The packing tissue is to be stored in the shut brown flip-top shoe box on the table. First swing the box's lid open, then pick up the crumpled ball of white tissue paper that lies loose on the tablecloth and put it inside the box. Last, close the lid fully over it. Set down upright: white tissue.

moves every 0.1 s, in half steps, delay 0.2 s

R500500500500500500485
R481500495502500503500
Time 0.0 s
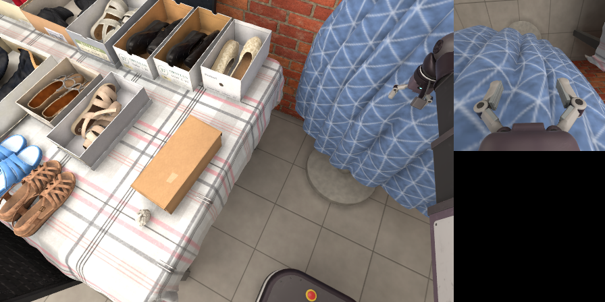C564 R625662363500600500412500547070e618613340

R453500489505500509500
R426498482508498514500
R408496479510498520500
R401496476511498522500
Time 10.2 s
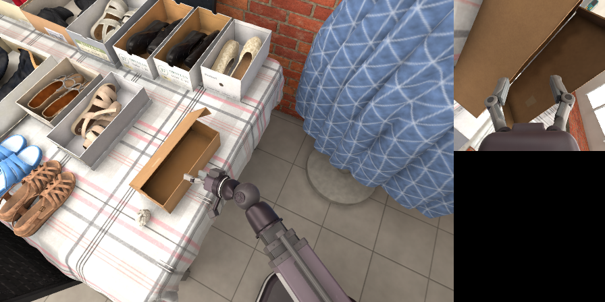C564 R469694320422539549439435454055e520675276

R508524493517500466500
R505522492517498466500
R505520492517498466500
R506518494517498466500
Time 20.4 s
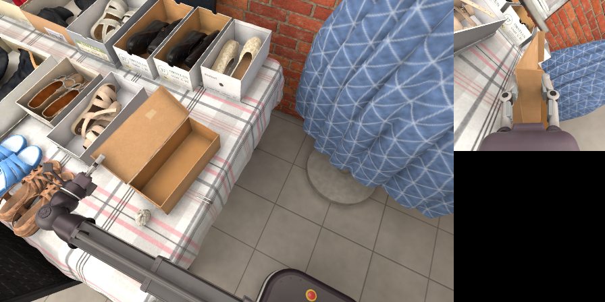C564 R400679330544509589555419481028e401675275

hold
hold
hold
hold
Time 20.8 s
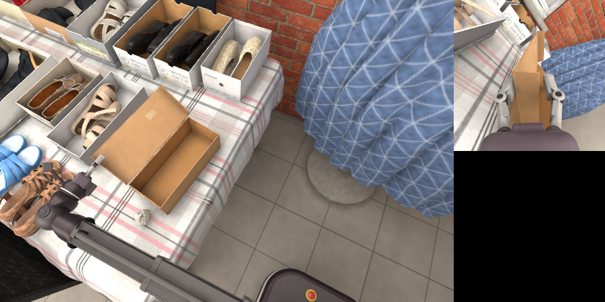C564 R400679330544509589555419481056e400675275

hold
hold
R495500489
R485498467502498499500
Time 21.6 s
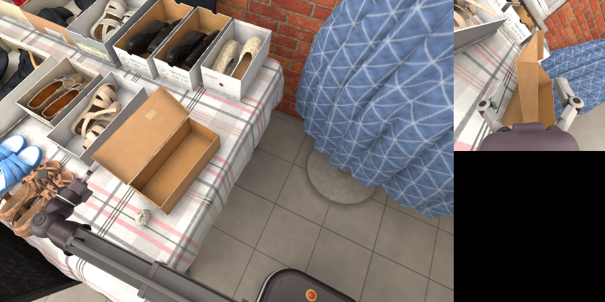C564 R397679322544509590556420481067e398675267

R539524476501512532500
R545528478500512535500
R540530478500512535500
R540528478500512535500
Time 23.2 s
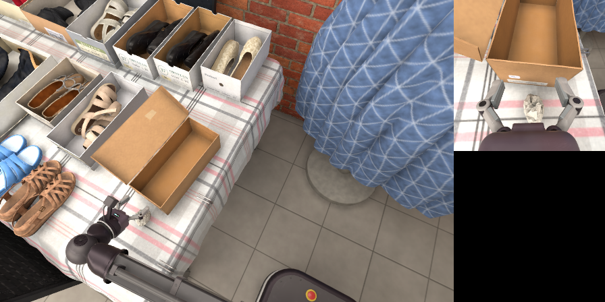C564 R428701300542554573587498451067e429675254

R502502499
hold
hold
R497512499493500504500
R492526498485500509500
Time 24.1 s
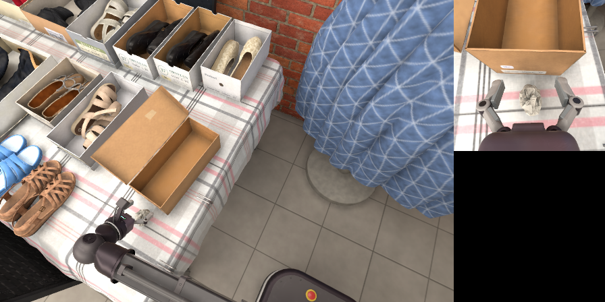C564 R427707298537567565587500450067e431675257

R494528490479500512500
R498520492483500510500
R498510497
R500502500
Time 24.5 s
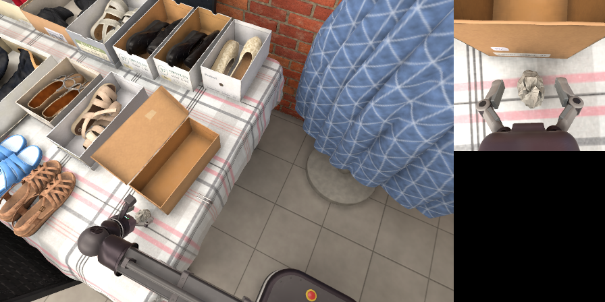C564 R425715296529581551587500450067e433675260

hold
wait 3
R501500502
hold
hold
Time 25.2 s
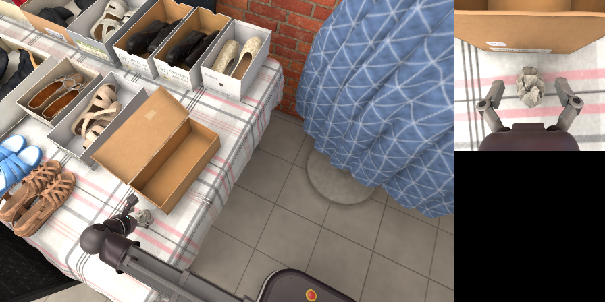C564 R425715296528582550587500450067e433675261

hold
R500500500500500500464
hold
hold
hold
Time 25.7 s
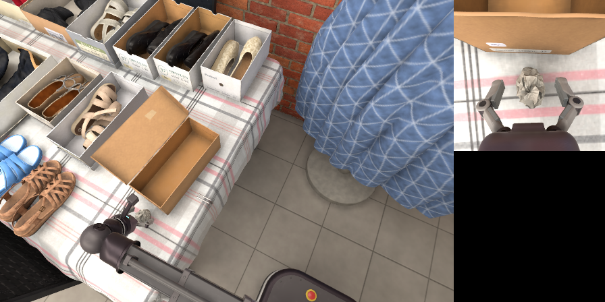C564 R425715296528582550587500450063e433675261

hold
hold
hold
hold
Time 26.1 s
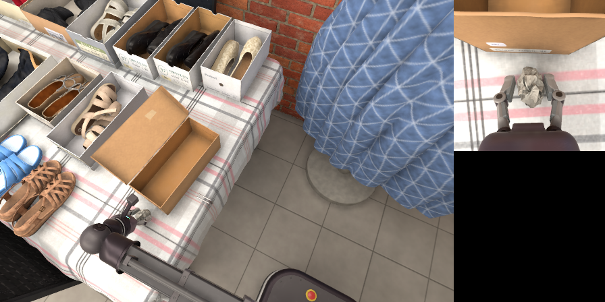C564 R425715296528582550587500450037e433675261

hold
hold
R501496502500500500496
R501486502e501486502
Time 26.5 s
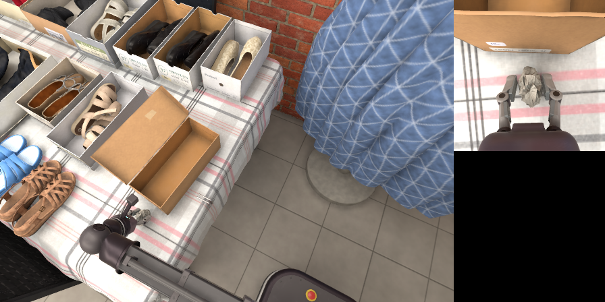C564 R425715296528582550587500450034e433675261

R501472502e501470502
R501456502e500462500
R500446500e498456497
R500442500498500501496e497456495
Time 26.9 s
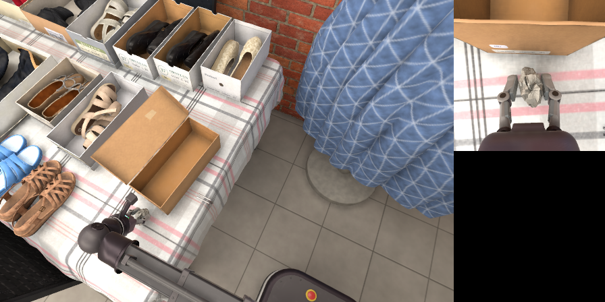C564 R425711296529582550587500450032e433670261

R500444500498500501509e499456498
R500446500497500502500e499456498
R500448500e500456500
R500446500e500456500
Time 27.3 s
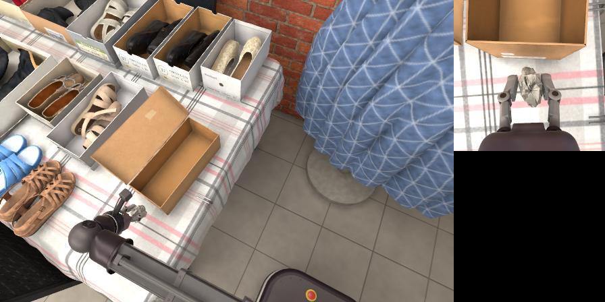C564 R425699296529581551587500450032e433659260

R501448502e500456500
R500450500497500502507e500456500
R500458500e502456503
R500472500e502468503
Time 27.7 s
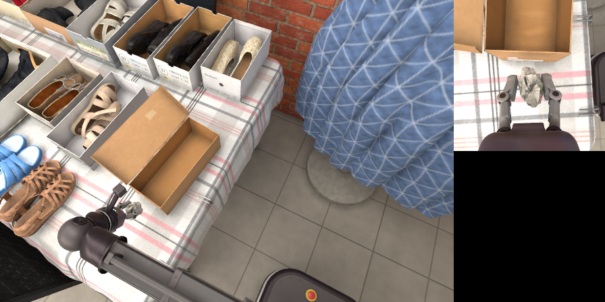C564 R425690296529581550587500450033e433649260

R501488502
hold
hold
R500500500500500500508
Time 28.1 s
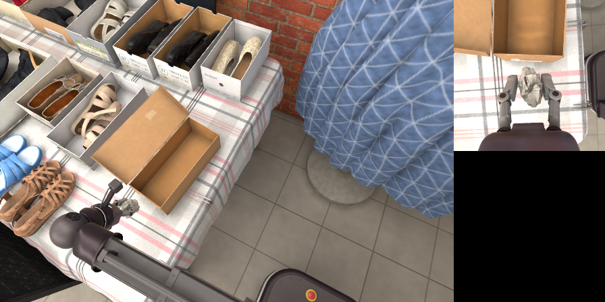C564 R425686296528582550587500450032e433645261

hold
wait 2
R518498526
R534498556502498499500
R548498579500496500500
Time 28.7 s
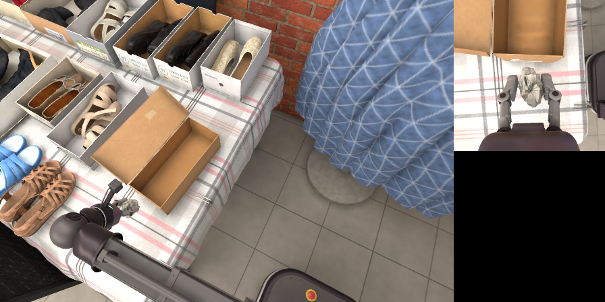C564 R425686296528582550587500450032e434646262

R553498587500494500500
R555498591500494500500
R558498591500496500500
R558500591500496500500
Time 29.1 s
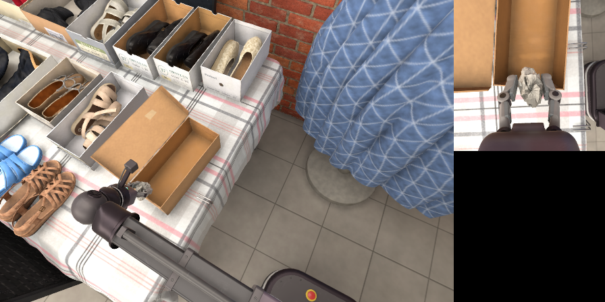C564 R436685314527582550588500453032e445645278

R555500591500496500500
R555500591500496500500
R554500589500496500500
R547500577501496502500
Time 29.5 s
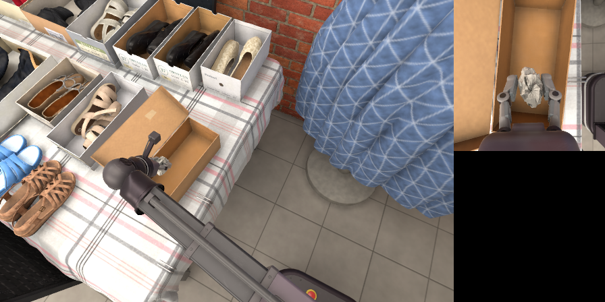C564 R448686333525582551590500456032e456645295

R534498556
R518498529502498499500
R505498509
hold
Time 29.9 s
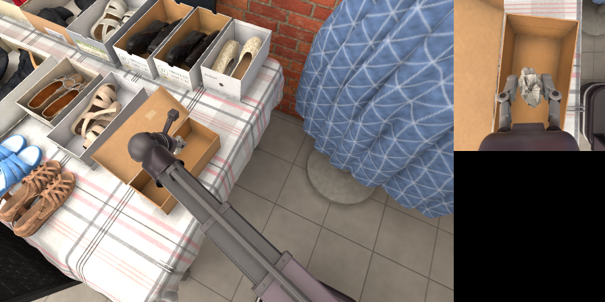C564 R457686348524582551591500458032e463645306

hold
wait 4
R499504498
R499514498e500514500
R500530500e500528500
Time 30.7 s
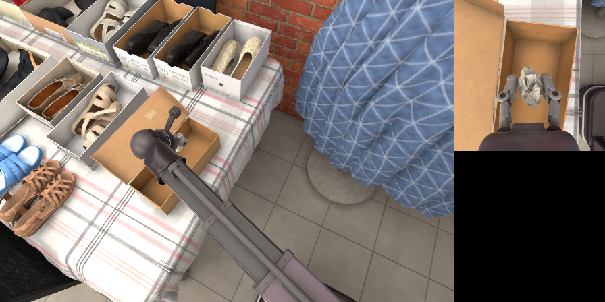C564 R457686348524582552591500458032e463646306

R501544502e501540502
R500554500e502546503
R500558500e501544506
R500556500e502544503
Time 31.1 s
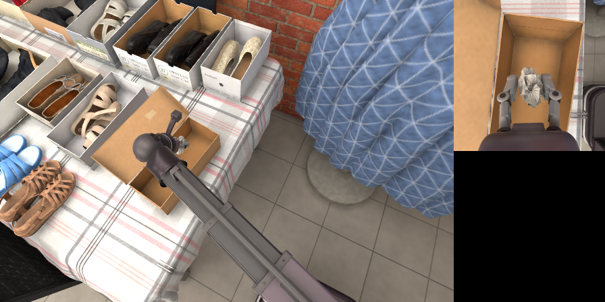C564 R457693348524582552591500458032e463654306

R500554500e501544502
R500552500e500544500
R500552500e501544502
R500554500e501544502
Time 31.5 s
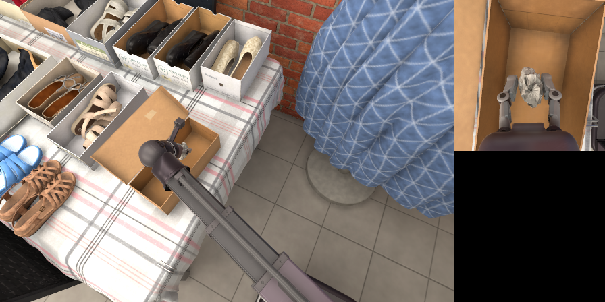C564 R457703348523583550591500458032e463664306

R500550500e500544500
R500538500e498542497
R500522500e498524497
Re500506500
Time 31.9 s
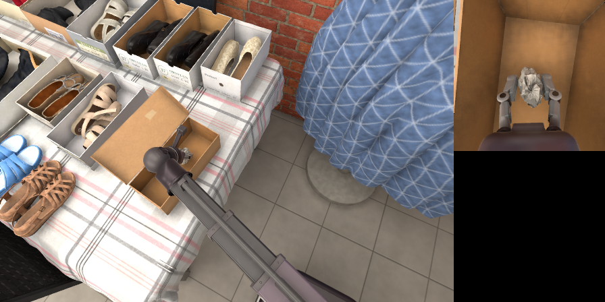C564 R457713348523583551591500458032e463673306

hold
hold
hold
R500498500500500500522
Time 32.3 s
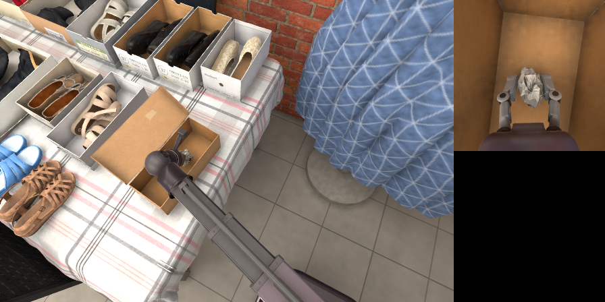C564 R457714348524582552591500458032e462674305

hold
hold
hold
hold
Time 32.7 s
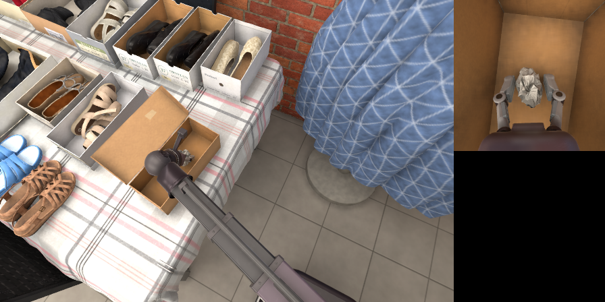C564 R457714348524582552591500458050e462674305

hold
hold
R500494500505500497500
R500482496515500493500
R498472492524500490500
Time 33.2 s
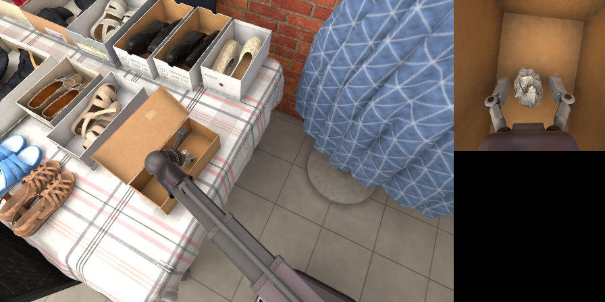C564 R457714348524582552591500458054e462674305

R495462491529500487500
R495456491533500485500
R495454489533500485500
R492454484529500482500
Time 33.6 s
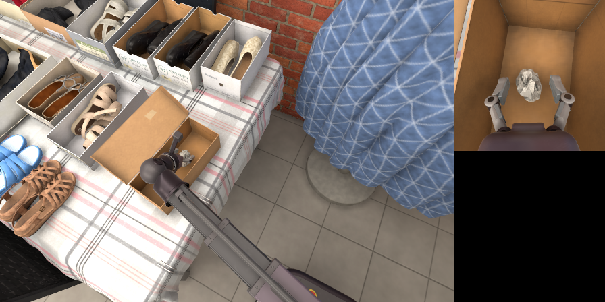C564 R456708347530568566591500458054e459674297

R488454479526500477500
R483454475521502473500
R478454471519502470500
R471454468515502467500
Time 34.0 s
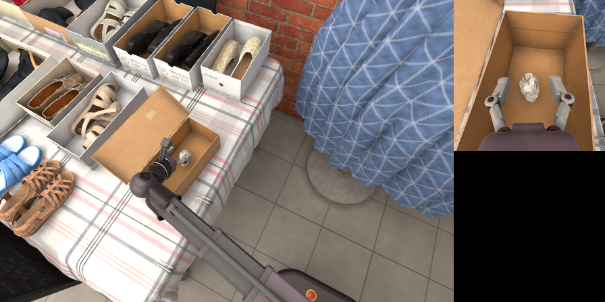C564 R454698343539548578591495458054e453674288

R465456465513504467500
R459458459510504466500
R453458454509504464500
R448458445507504465500
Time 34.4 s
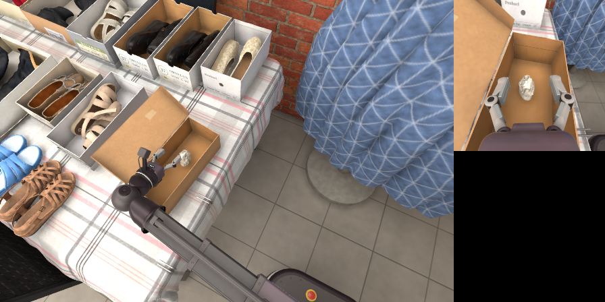C564 R448688335550529582587479455054e442674280

R442462439504506465500
R437464435501506467500
R432468434498506466500
R425472442495506465500
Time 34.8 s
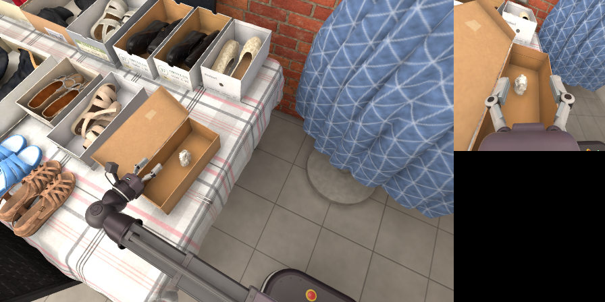C564 R436680323558511581577459451054e427674270

R418476454492506467500
R412486478487504471500
R407496505481502472500
R407508528476498475500
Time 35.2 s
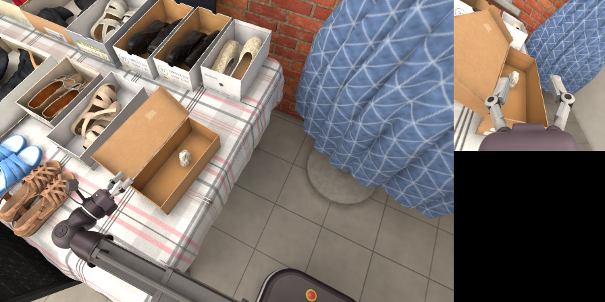C564 R416674311563500578560437451054e408674263

R412516539472492482500
R427520537476490487500
R448518529481488493500
R471512518489492497500
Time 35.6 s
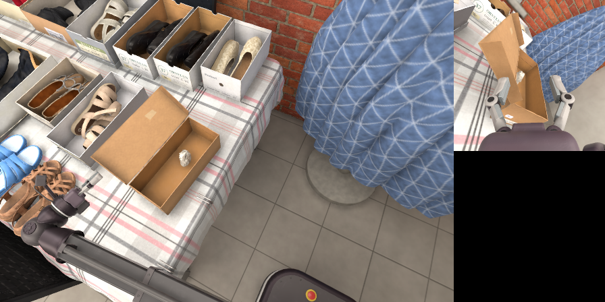C564 R397677318560505580551420467054e391674269

R490506506496496500500
hold
hold
R514502519498502501500
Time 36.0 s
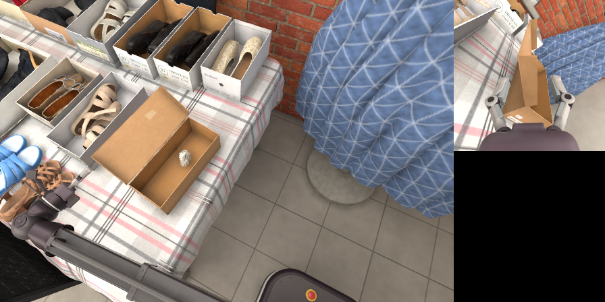C564 R393678320557509582551418473054e388674270

R526504538
R531504544497504499500
R527504537498504501500
R515502521498502501500
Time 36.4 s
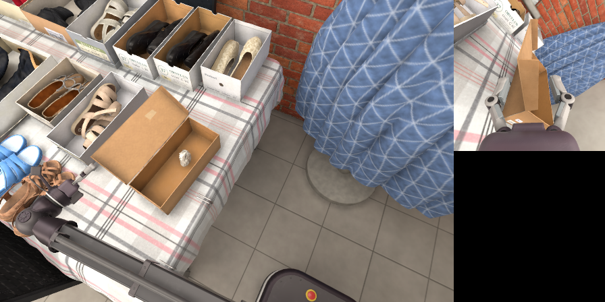C564 R397679325558510581551418474054e391674276

R505500509
hold
hold
R500500500500500500473
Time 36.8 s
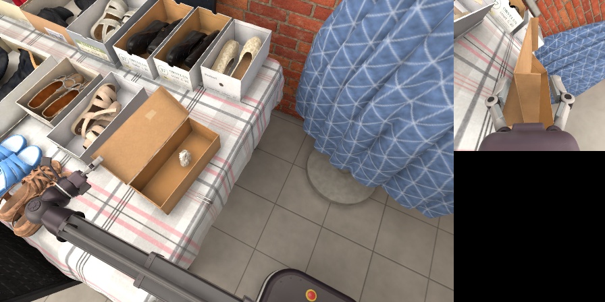C564 R400679329559511580551418474054e393674279

hold
hold
hold
hold
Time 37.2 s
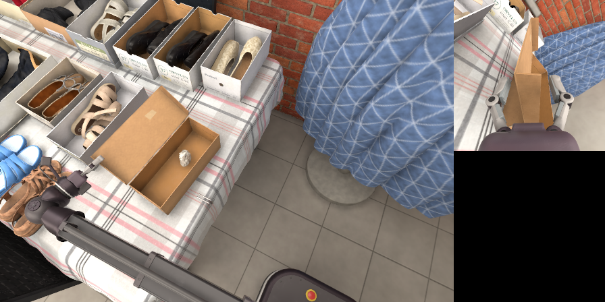C564 R400679329559511580551418474045e393674279

hold
R500500500500500500497
hold
hold
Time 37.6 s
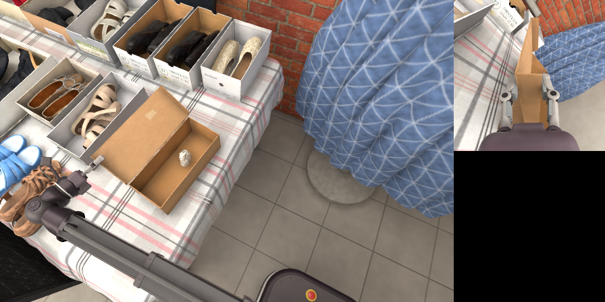C564 R400679329559511580551418474028e393674279

hold
R502498499503500501500
R505492497509494504500
R509486495517490509500
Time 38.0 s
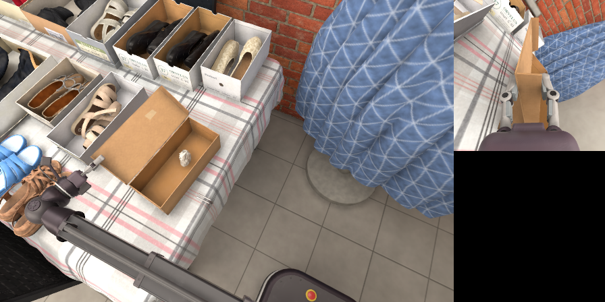C564 R400679329559511580551418473028e393674279

R514480492523486514500
R515476491526486517500
R519476489528488518500
R519476486527490521500
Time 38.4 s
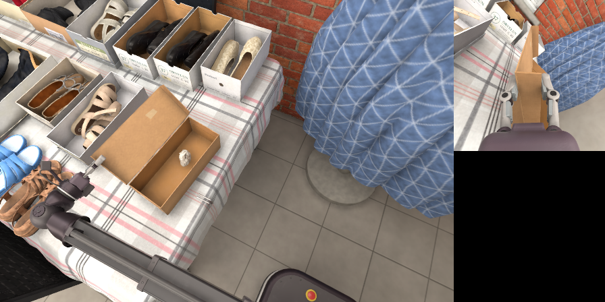C564 R403675327550502587563430465028e399674275

R523478484528492523500
R525480483527496526500
R526484482525498527500
R528486481524498528500
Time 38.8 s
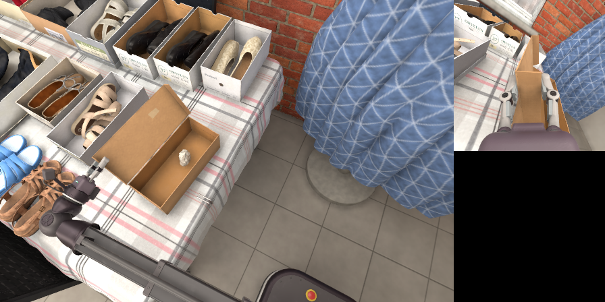C564 R407671324546494588574448457028e407674270

R530488480522500529500
R530492480522500529500
R531494481520500530500
R531496481520500530500
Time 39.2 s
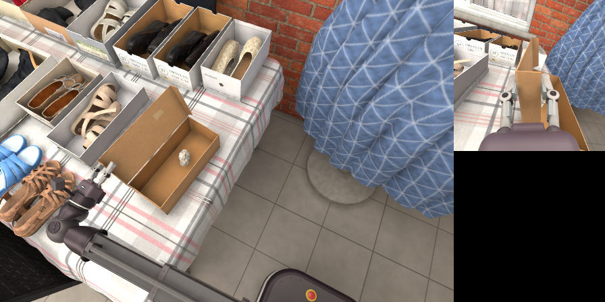C564 R413669320547489587583473452028e412674267

R530500480519502531500
R530502480517502532500
R530504480515500533500
R530508480515500533500
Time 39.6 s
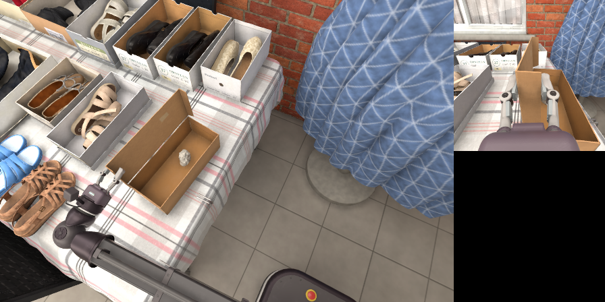C564 R420668315550488586586501449028e417674263

R528510481514500534500
R527512483511498533500
R527516483509498534500
R527518483509496534500
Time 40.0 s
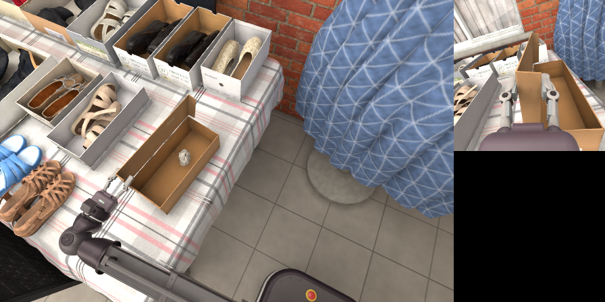C564 R426670311552492585583527452028e423674259

R524520485507494535500
R522522487506492536500
R519524486503490536500
R518524487502488534500
